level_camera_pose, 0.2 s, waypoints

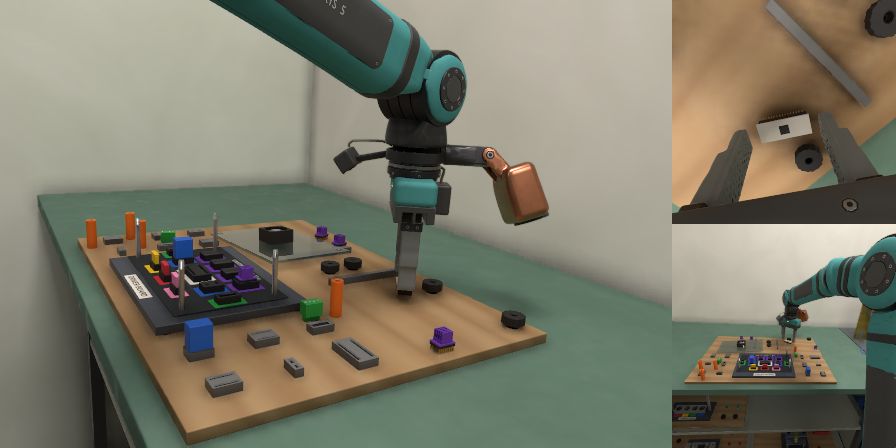R 98 213 663, 0 100 0, 6 0 100, 58. Camera 256, 1 23 97, 100 -5 0
R525553416500600500506500600058

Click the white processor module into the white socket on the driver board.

R525555416
